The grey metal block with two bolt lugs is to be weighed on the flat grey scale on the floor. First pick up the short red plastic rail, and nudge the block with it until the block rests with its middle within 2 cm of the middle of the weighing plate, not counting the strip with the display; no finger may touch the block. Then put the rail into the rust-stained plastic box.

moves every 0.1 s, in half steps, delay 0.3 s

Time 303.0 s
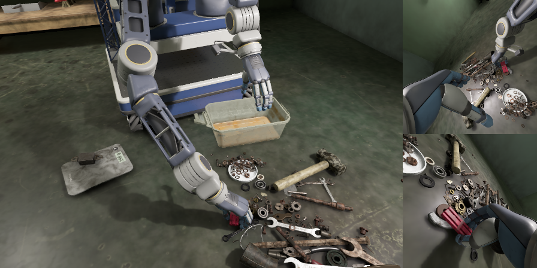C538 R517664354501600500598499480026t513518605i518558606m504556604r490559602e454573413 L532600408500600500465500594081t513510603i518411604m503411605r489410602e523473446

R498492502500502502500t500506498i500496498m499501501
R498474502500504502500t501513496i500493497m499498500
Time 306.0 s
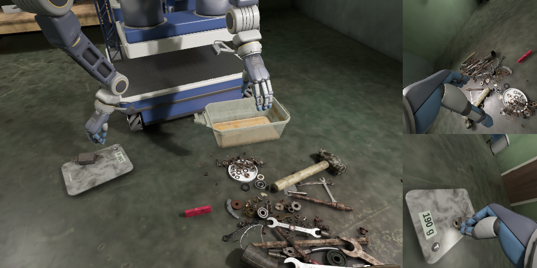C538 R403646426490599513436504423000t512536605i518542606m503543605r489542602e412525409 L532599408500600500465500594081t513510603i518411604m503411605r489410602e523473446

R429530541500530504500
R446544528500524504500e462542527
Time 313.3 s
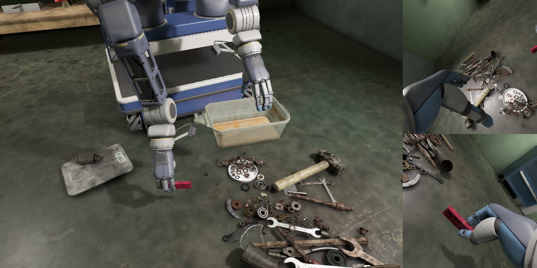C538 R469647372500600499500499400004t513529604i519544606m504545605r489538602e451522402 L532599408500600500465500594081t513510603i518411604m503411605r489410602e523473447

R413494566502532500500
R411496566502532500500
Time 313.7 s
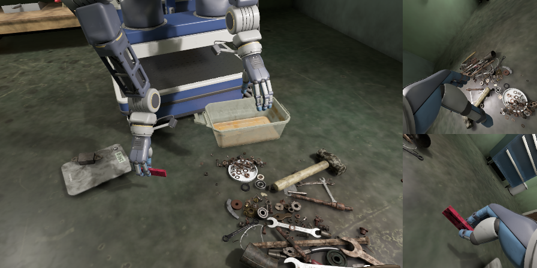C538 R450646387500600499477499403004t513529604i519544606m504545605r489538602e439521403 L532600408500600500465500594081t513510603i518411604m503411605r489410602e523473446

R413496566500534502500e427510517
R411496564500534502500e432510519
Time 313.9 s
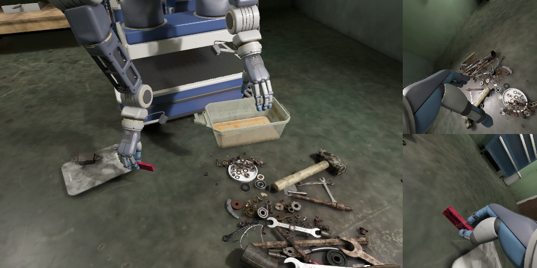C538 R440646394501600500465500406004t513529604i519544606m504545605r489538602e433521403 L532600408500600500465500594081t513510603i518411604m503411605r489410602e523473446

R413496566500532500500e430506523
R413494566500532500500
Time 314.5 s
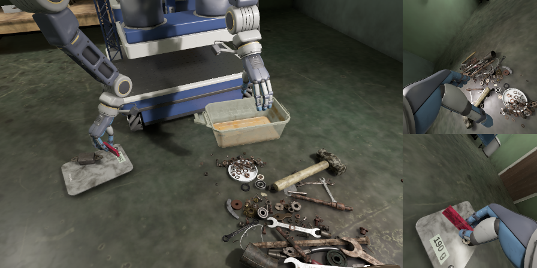C538 R411645416500600500433500426004t513529604i519544606m504545605r489538602e410524410 L532600408500600500465500594081t513510603i518411604m503411605r489410602e523473446

R413500564500526500500
R417510562500524500500e434510553
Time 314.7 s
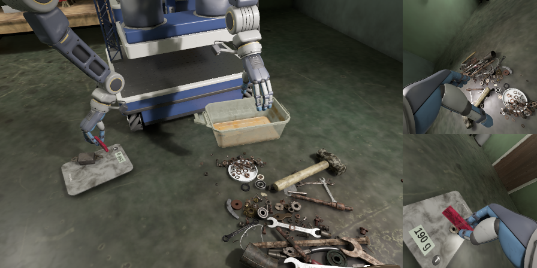C538 R401645423500600500424500435004t513529604i519544606m504545605r489538602e402525414 L532600408500600500465500594081t513510603i518411604m503411605r489410602e523473446

R430528553500522500500
R453552535500520500500
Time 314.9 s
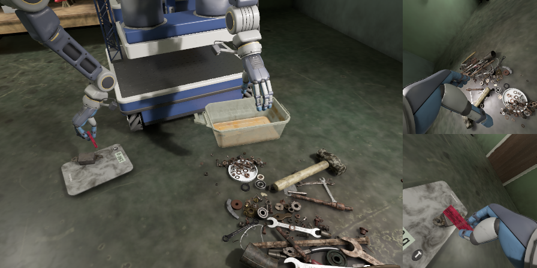C538 R391644430500600500418500443003t513529604i517545606m504545605r489538602e395524419 L532600408500600500465500594081t513510603i518411604m503411605r489410602e523473446

R474560520500514502500
R487548509500508502500
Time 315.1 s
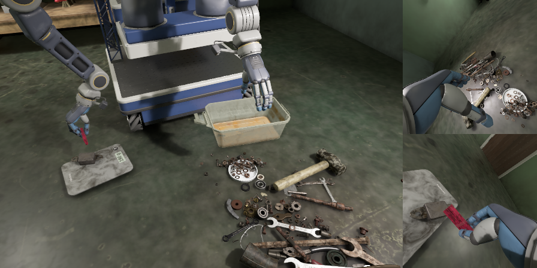C538 R383646437500600500413500450003t514529604i517545606m504545605r489538602e387525424 L532600408500600500465500594081t513510603i518411604m503411605r489410602e523473446

R494528504500506500500
R498512500
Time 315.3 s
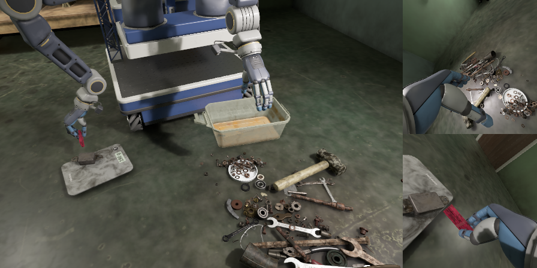C538 R378653440500600500410500457003t514529604i517545606m504545605r489538602e383530428 L532600408500600500465500594081t513510603i518411604m503411605r489410602e523473446

hold
hold
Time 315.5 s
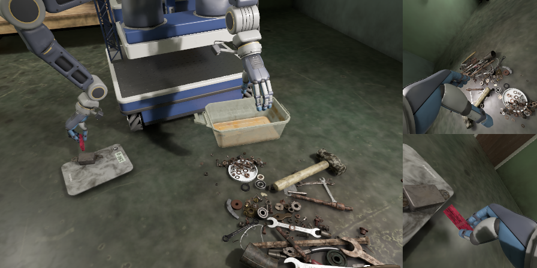C538 R377658441500600500409500459003t514529604i517545606m504545605r489538602e383536429 L532600408500600500465500594081t513510603i518411604m503411605r489410602e523473446

hold
hold
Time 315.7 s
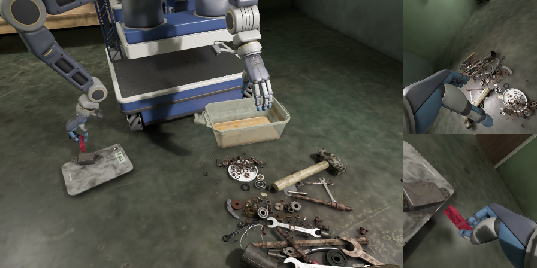C538 R377659441500600500408500460003t514529604i517545606m504545605r489538602e383537429 L532600408500600500465500594081t513510603i518411604m503411605r489410602e523473446

R507502492498496500500
R511506483498492500500
R514506479498492498500
R514504477498494498500
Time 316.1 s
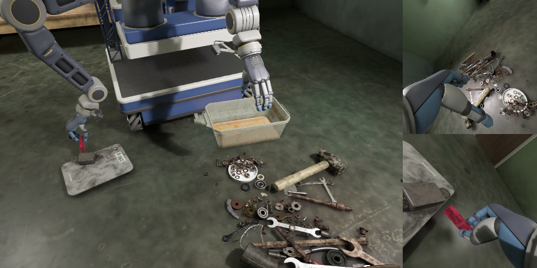C538 R377659441500600500408500460003t514529604i517545606m504545605r489538602e383537429 L532600408500600500465500594081t513510603i518411604m503411605r489410602e523473446

R514500477
R514498479
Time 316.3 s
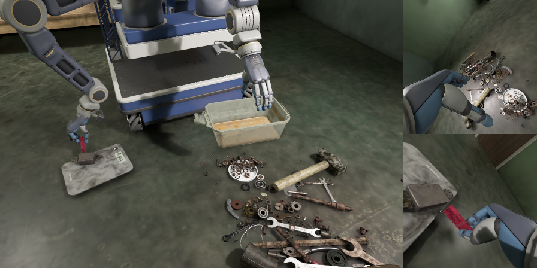C538 R378660439500600499410500457003t514529604i517545606m504545605r489538602e384538428 L532600408500600500465500594081t513510603i518411604m503411605r489410602e523473446

R512498479
R512498479
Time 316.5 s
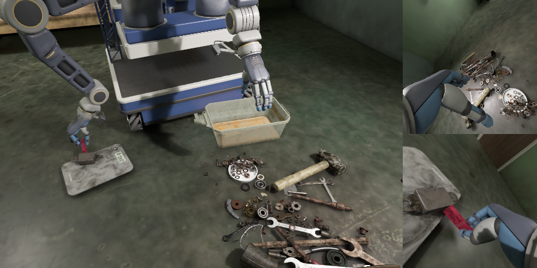C538 R380660436501600498411500455003t514529604i517545606m504545605r489538602e385538427 L532600408500600500465500594081t513510603i518411604m503411605r489410602e523473446

R514498479
R514498479
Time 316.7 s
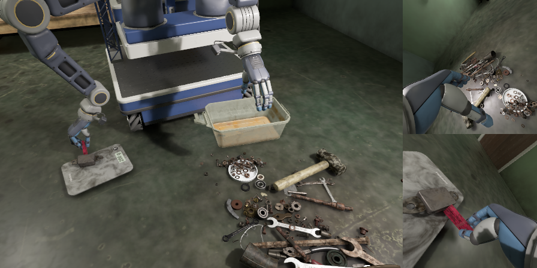C538 R381660434501600498411500455003t514529604i517545606m504545605r489538602e386538426 L532600408500600500465500594081t513510603i518411604m503411605r489410602e523473446

R514498479
R514498479
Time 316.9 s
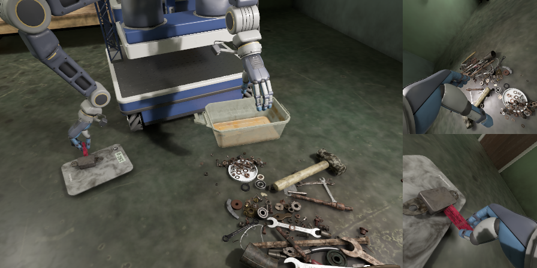C538 R383660432501600498411500455003t514529604i517545606m504545605r489538602e388538424 L532600408500600500465500594081t513510603i518411604m503411605r489410602e523473446

R511498481
R509498485
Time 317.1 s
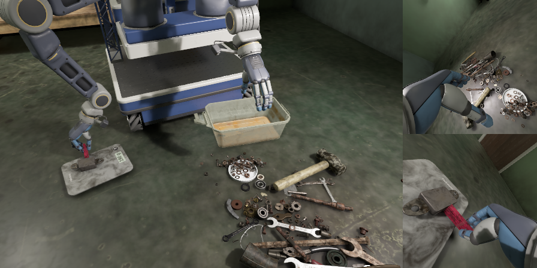C538 R384660429501600498411500455003t514529604i517545606m504545605r489538602e389537423 L532600408500600500465500594081t513510603i518411604m503411605r489410602e523473446

R504490494t501515494m500495498e500494500
R498482504e489486507
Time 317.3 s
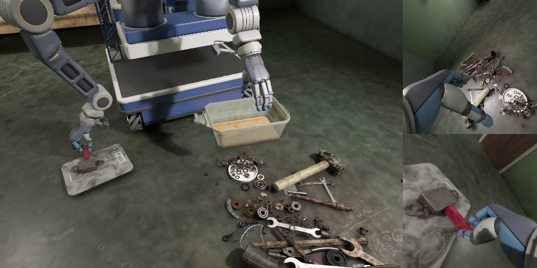C538 R386660427501600498411500455003t514529604i517545606m504545605r489538602e391537422 L532600408500600500465500594081t513510603i518411604m503411605r489410602e523473446

R493480510e489484507
R493482510
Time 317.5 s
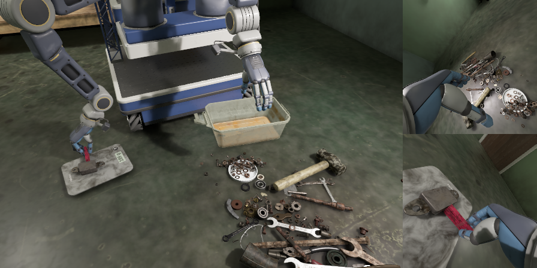C538 R387660425501600498411500455003t514529604i517545606m504545605r489538602e392537421 L532600408500600500465500594081t513510603i518411604m503411605r489410602e523473446

hold
R500494502
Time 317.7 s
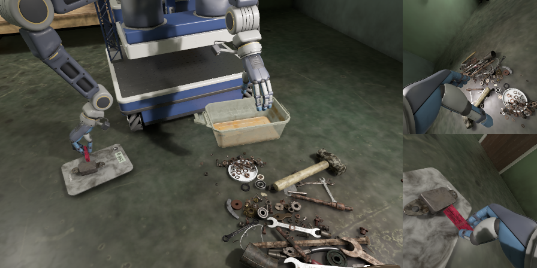C538 R387658426501600498411500455003t513529604i517545606m504545605r489538602e391535421 L532600408500600500465500594081t513510603i518411604m503411605r489410602e523473446

hold
R500498500
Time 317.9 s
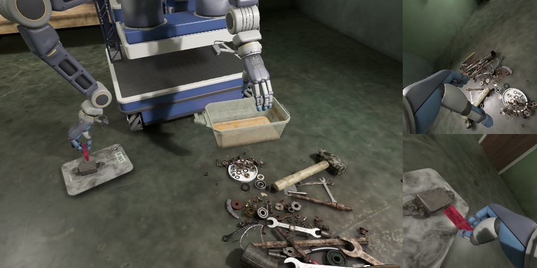C538 R386657427501600498411500455003t513529604i517545606m504545605r489538602e390534422 L532600408500600500465500594081t513510603i518411604m503411605r489410602e523473446

hold
hold
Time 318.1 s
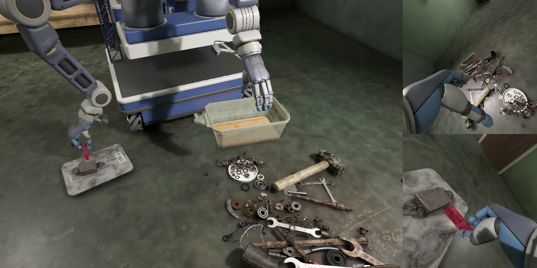C538 R386656427501600498411500455003t513529604i517545606m503545605r489538602e390533422 L532600408500600500465500594081t513510603i518411604m503411605r489410602e523473446

hold
R500500500
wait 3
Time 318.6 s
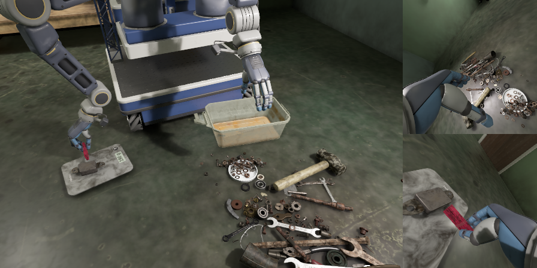C538 R386656427501600498411500455003t513529604i517545606m503545605r489538602e390533422 L532600408500600500465500594081t513510603i518411604m503411605r489410602e523473446

R504484500 L514498505
R508466503 L531498510
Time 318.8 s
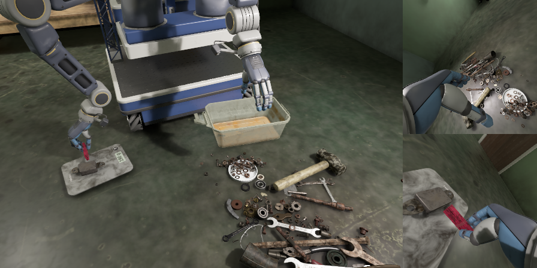C538 R386656427501600498411500455003t513529604i517545606m503545605r489538602e390533422 L532600408500600500465500594081t513510603i518411604m503411605r489410602e523473446

R518442503 L553498518
R530428506 L570498523
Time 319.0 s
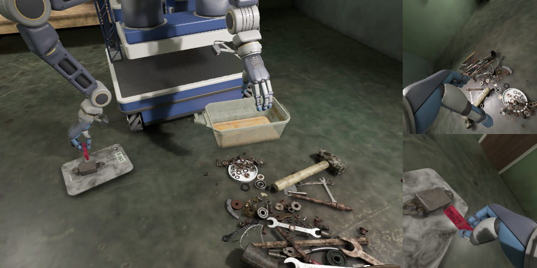C538 R386656427501600498411500455003t513529604i517545606m503545605r489538602e390533422 L532600408500600500465500594081t513510603i518411604m503411605r489410602e523473446

R553428512 L582498530
R577438518500502500500 L588500537
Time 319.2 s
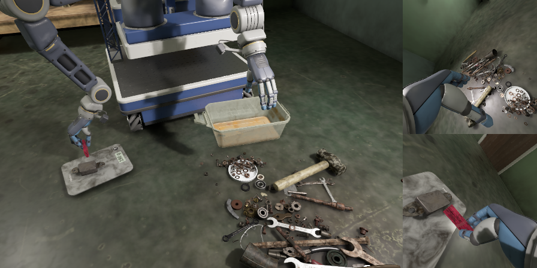C538 R387652427501600498411500455003t513529604i517545606m503545605r489538602e391530422 L537600409500600500465500594081t513510603i518411604m503411605r489410602e526473447

R593458521e542494471 L587500543
R601478523e547524467 L583498546
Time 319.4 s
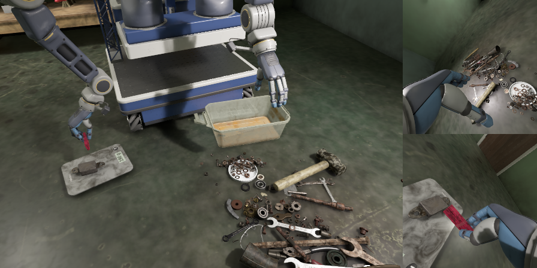C538 R391643428501600498411500455003t513529604i517545606m503545605r489538602e392523421 L545600412500600500465500594081t513510603i518411604m503411605r489410602e532473449

R605490524500502500500e557540462 L578498552
R607494524e563548462 L576498558
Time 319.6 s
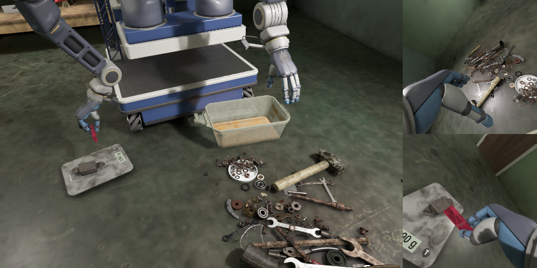C538 R401637430501600498411500455003t513529604i517545606m503545605r489538602e396519418 L555600417500600500465500594081t513510603i518411604m503411605r489410602e540473452

R607494524500502500500e569554467 L572498563
R605494524e576552470 L567500567
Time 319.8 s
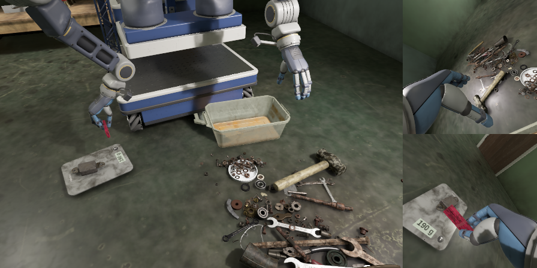C538 R412636433501600498410500456003t513529604i517545606m503545605r489538602e401521415 L564600422500600500465500594081t513510603i518411604m503411605r489410602e548473456

R605494524500502500500e580552474 L563498573
R607494524500504500500e584550478 L561498577
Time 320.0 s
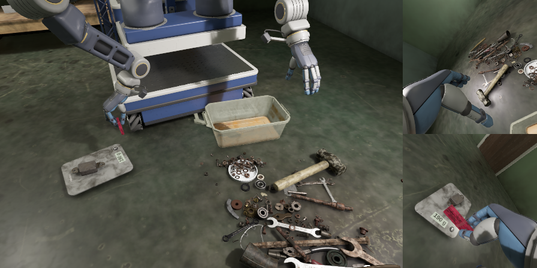C538 R424635435501600498410500456003t513529604i517545606m503545605r489538602e408527410 L572600428500600500465500594081t513510603i518411604m503411605r489410602e555473461

R607494524e585550484 L554500580
R605492522500502500500e587546492 L550498582
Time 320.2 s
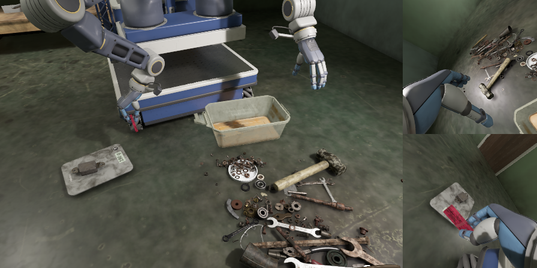C538 R435634438501600498410500457003t513529604i517545606m503545605r489538602e417533407 L579600436500600500465500594081t513510603i518411604m503411605r489410602e562473467

R605494522e605526492 L544500585
R605494522500502500500e621510497 L538498587
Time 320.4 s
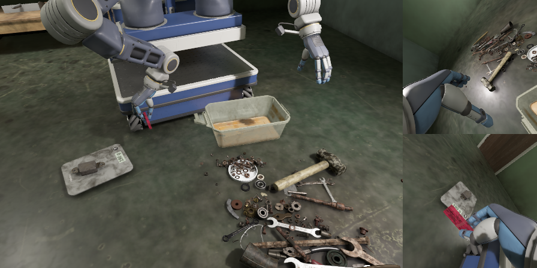C538 R447634440501600498409500458003t513529604i517545606m503545605r489538602e426538405 L586600445500600500465500594081t513510603i518411604m503411605r489410602e567473474

R605494524e616508505 L532498589
R605494524502502500500t501515495e617496513 L525500590
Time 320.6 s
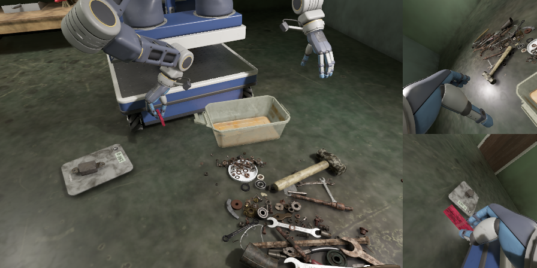C538 R459633443500600499409500459003t513529604i517545606m503545605r489538602e436544404 L591600454500600500465500594081t513510603i518411604m503411605r489410602e572473481

R607494524 L520500586
R607492522500502498500 L514498579
